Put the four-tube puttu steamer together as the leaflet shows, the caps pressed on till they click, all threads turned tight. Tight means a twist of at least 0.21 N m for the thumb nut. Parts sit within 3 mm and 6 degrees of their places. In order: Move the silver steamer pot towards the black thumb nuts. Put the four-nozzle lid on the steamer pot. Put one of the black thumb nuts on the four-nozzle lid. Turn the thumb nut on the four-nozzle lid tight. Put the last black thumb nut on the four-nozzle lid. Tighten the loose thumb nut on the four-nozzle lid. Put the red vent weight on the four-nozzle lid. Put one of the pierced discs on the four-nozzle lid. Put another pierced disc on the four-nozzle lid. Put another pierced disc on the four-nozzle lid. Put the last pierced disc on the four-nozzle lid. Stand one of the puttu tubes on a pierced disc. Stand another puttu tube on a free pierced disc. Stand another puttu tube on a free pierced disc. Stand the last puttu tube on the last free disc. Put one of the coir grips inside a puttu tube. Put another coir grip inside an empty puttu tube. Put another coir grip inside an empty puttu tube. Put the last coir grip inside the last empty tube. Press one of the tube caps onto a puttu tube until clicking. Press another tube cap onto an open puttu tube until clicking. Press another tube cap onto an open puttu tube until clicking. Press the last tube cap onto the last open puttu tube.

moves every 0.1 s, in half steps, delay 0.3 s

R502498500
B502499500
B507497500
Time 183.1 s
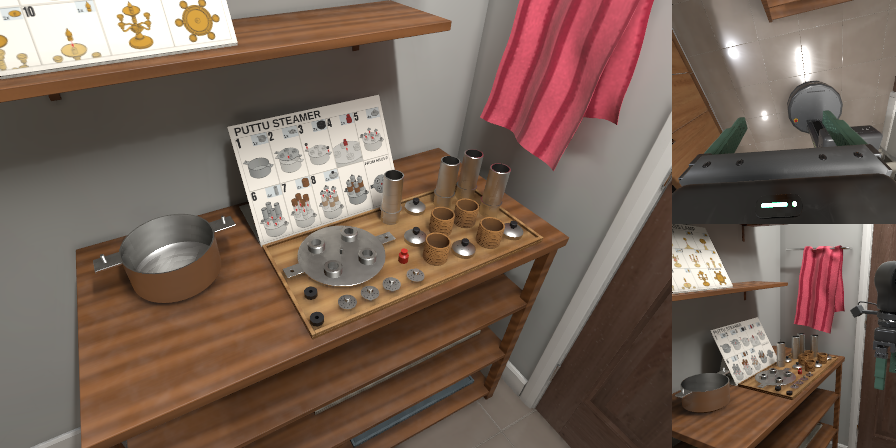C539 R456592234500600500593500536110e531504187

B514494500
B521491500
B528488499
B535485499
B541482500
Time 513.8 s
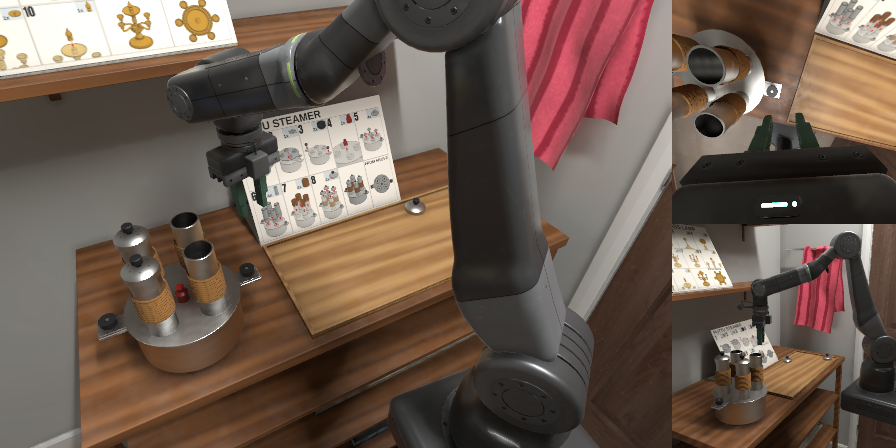C539 R467611399500600500568500574032e526509342

R578526568
R581526567
R581526567
R578526568
R578526568
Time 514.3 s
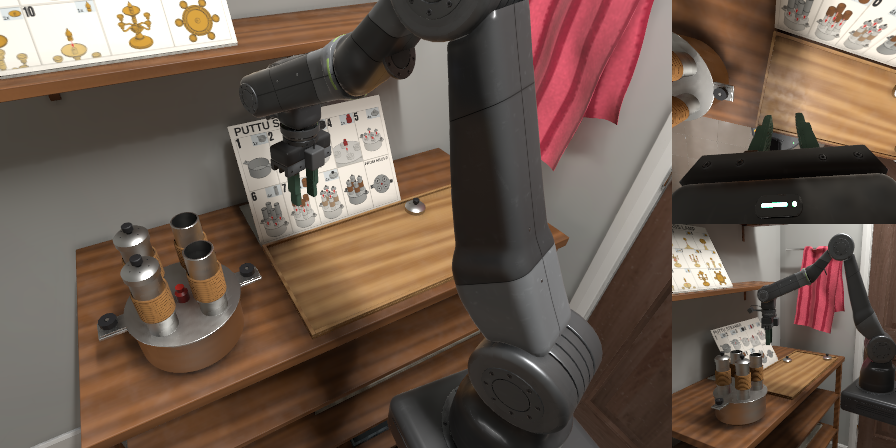C539 R491619420500600500568501574032e530511352

R579528566
R579526566
R579526566
R578526568
R578528568
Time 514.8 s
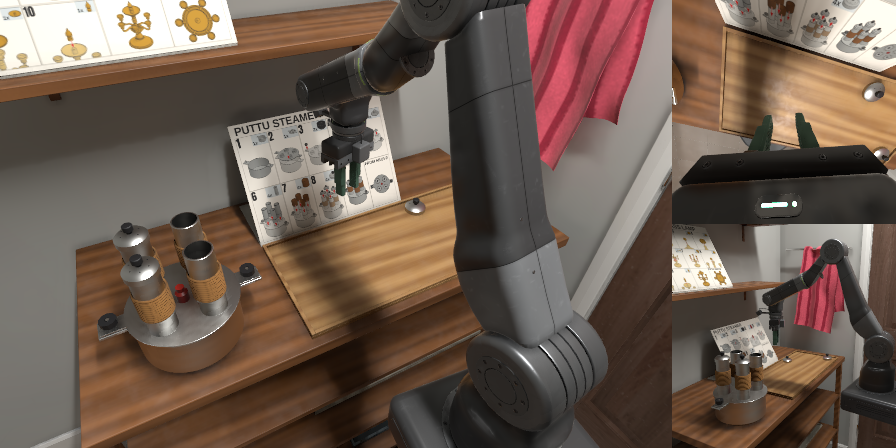C539 R511627437500600500568501574032e534516366

R579528566
R577530566
R575534563
R573540563
R570542560
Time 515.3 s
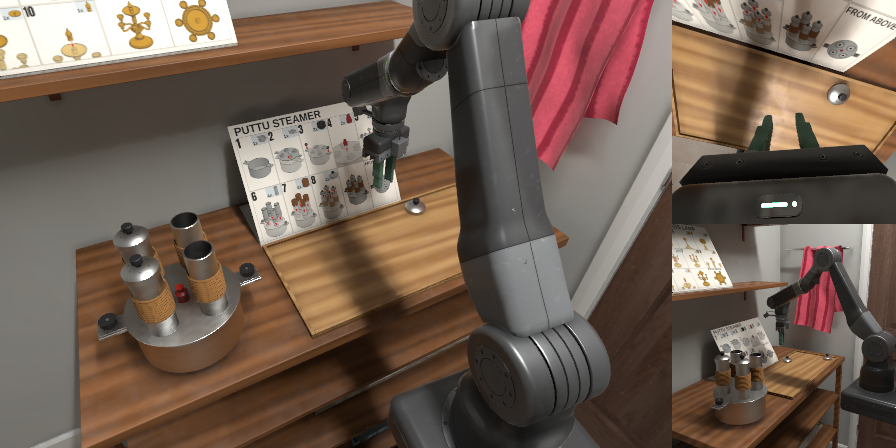C539 R534635458500600500568501574032e541524382

R562546552
R550550541
R532554528
R519552517
R509542506
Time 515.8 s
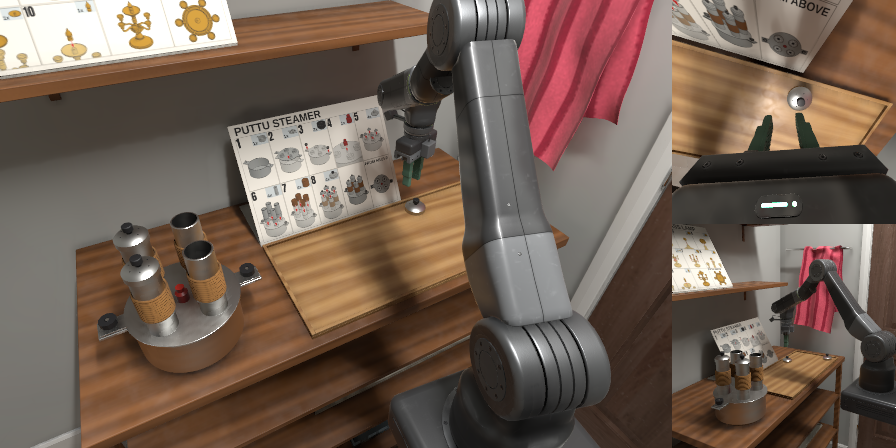C539 R551647473500600500568501574032e548537398

R502530500
R499516496
hold
hold
hold
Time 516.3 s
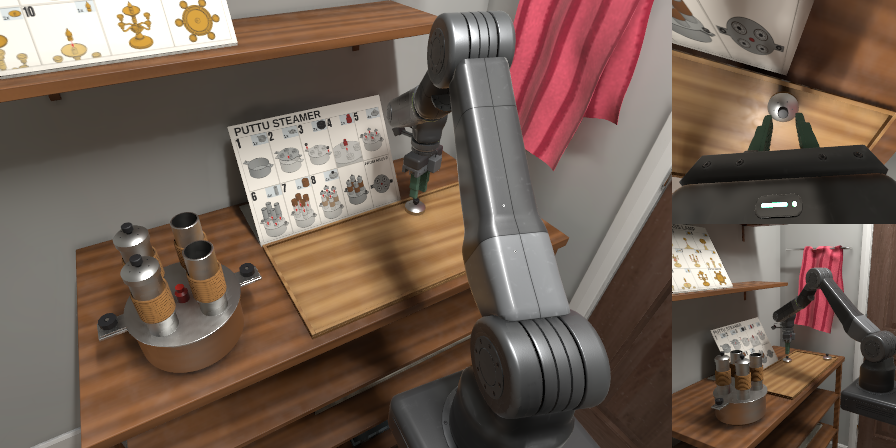C539 R555659476500600500568500574032e549543403

hold
R497498497
hold
hold
R499498498
hold
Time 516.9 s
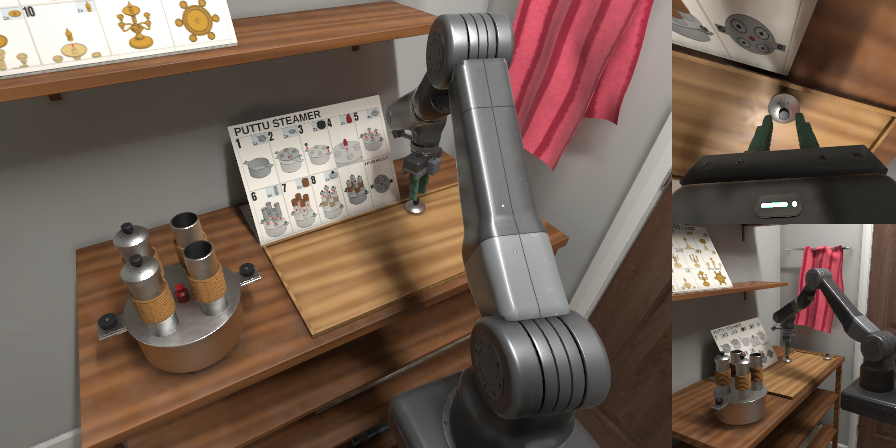C539 R555659476500600500568500574032e549543403

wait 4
R500506498
R500514498
R500520498
R500524500
R500520500
R500514498
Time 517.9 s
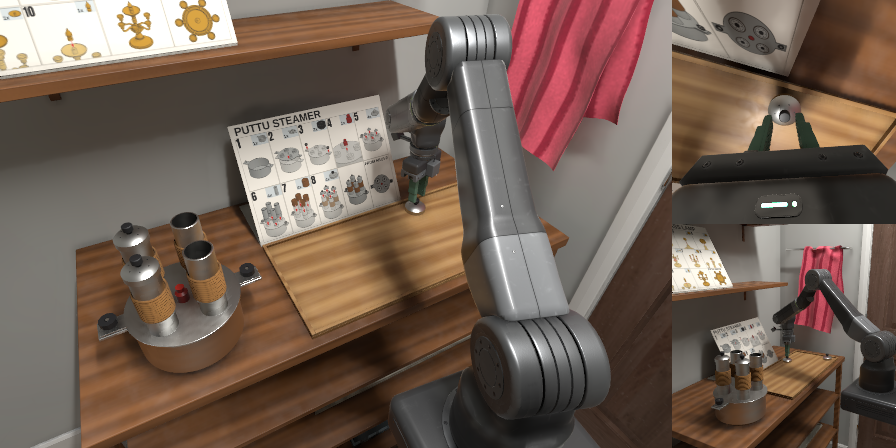C539 R555662476500600500568500574032e548545404

hold
hold
R500498498500500500474
hold
hold
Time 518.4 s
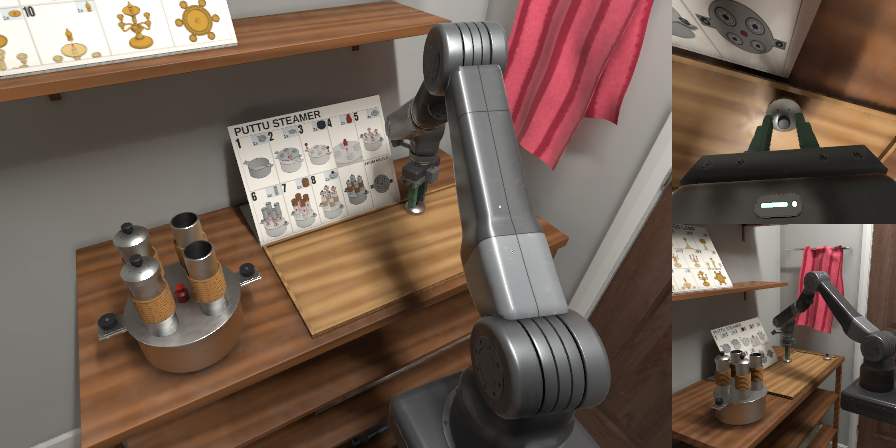C539 R555665476500600500568500574032e548547405

R499498498
hold
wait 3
R500484498
R497468497
R489446487
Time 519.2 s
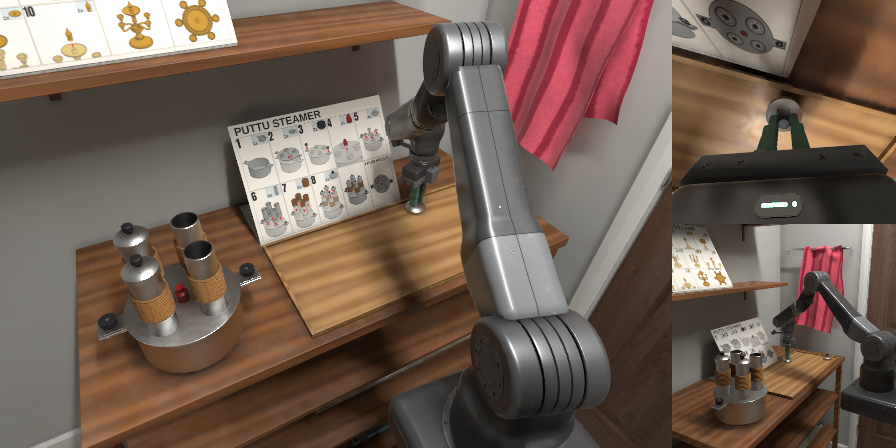C539 R555665476500600500568500574016e548547405

R477430476
R460426460
R443434445
R433446437
R429454434
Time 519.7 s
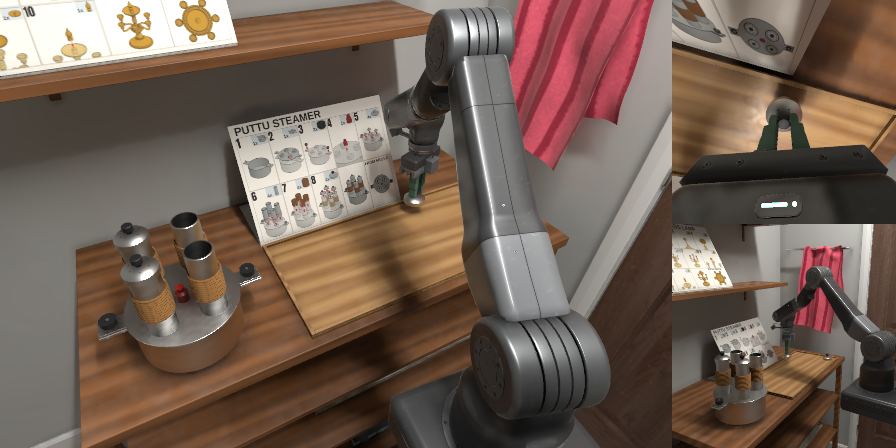C539 R551652473500600500568500574016e546536397

R428460431
R428462431
R428464431
R428464429
R428464429
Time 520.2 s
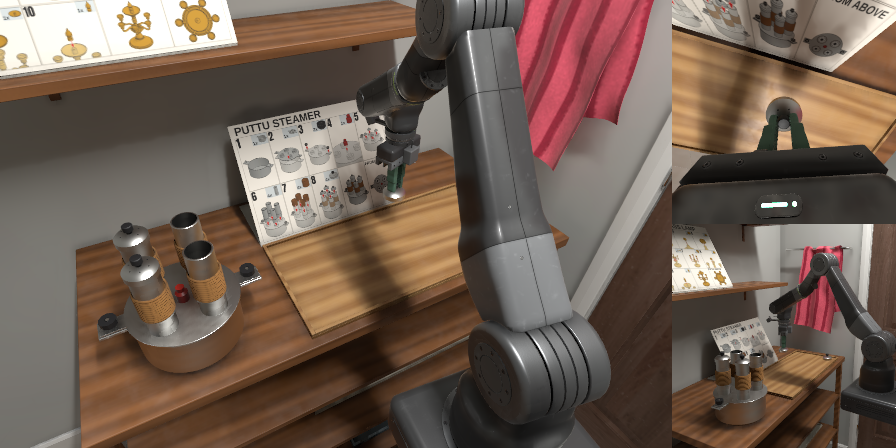C539 R532639455500600500568500574016e539523380

R428464431
R428464431
R428464429
R428462429
R428462431
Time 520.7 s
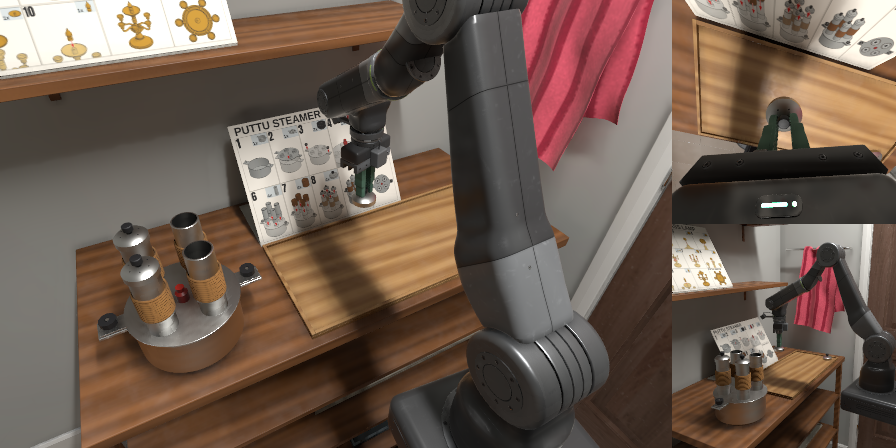C539 R510629435500600500568500574016e533515364

R430464432
R430464430
R430464430
R428464431
R428464431
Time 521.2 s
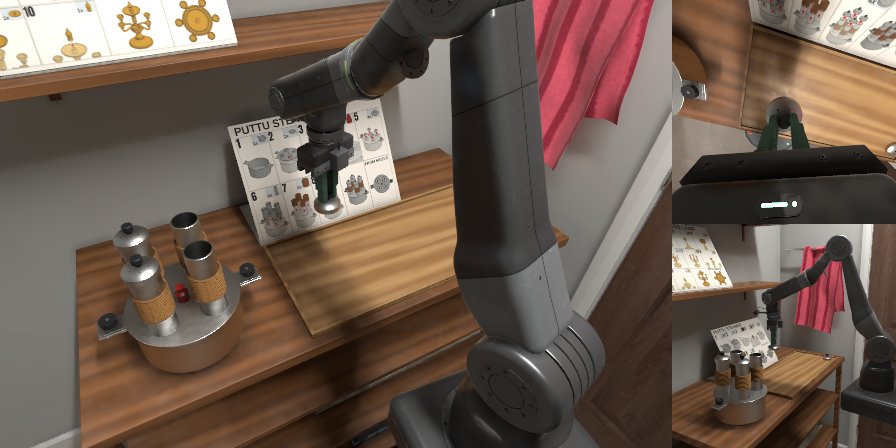C539 R490619416500600500568500574016e531510349

R430464432
R430462432
R430464432
R430464430
R430464432
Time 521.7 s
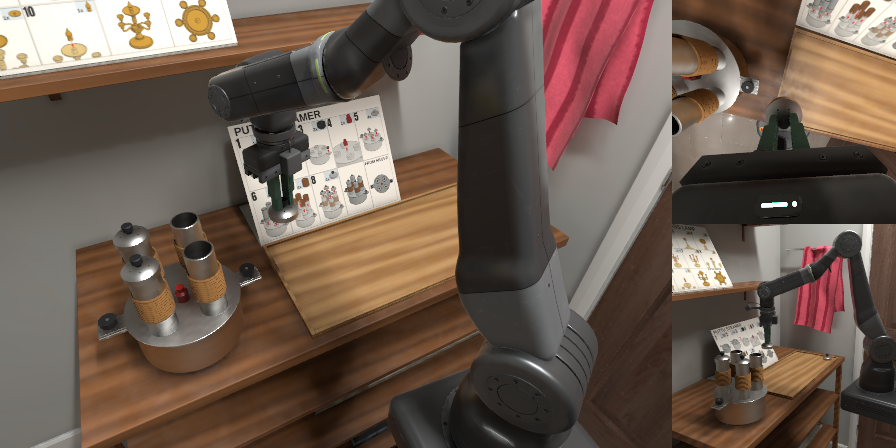C539 R470609397500600500568499573016e528508339

R431466434
R437472438
R447482448
R460490460
R475502474
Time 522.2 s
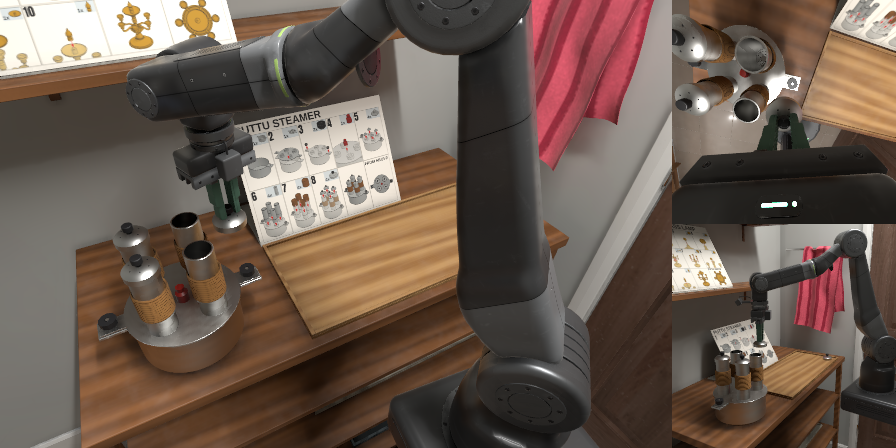C539 R452601380500600500568499573016e523508332

R487512487
R497520495
R502522499
R502514499
hold
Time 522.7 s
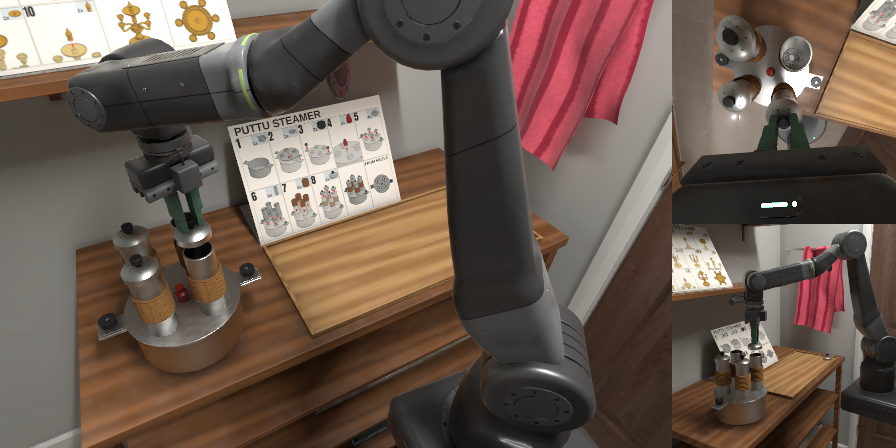C539 R443601372500600500568500573016e519510331

hold
hold
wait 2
R506498501
hold
hold
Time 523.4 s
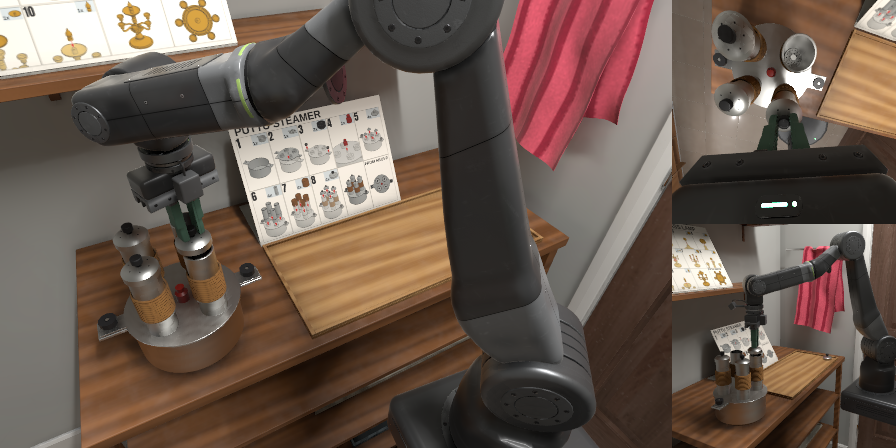C539 R443604372500600500568500574016e519510331

hold
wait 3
R504506499
R505512497
R505514497
R502514499
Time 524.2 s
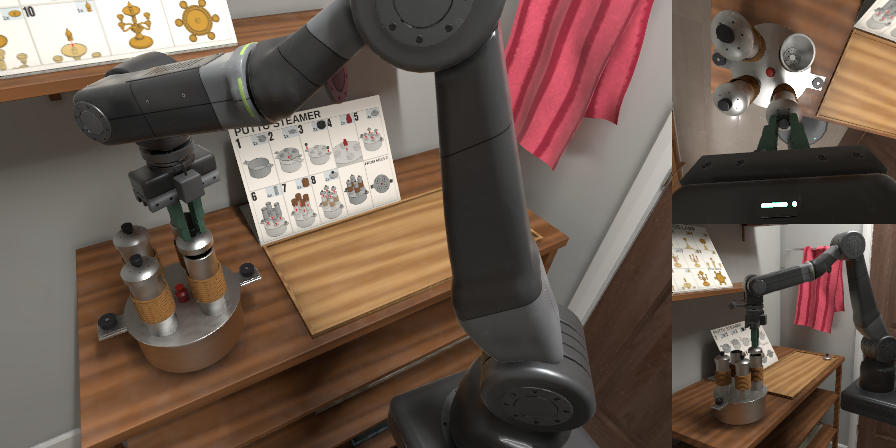C539 R444604372500600500568500574016e519510331

R502516500
R502516500
R502514500
R502514499
R502518500
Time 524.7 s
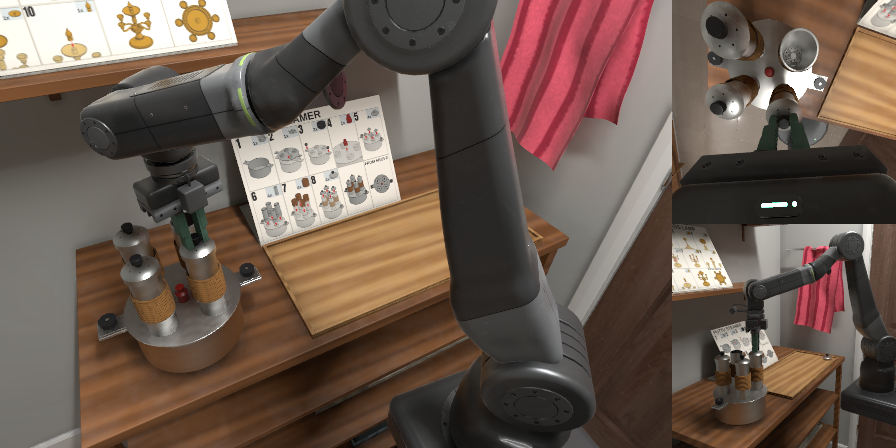C539 R444609372500600500568500574016e517511331

R502522500
R502524500
R502524500
hold
R502520500
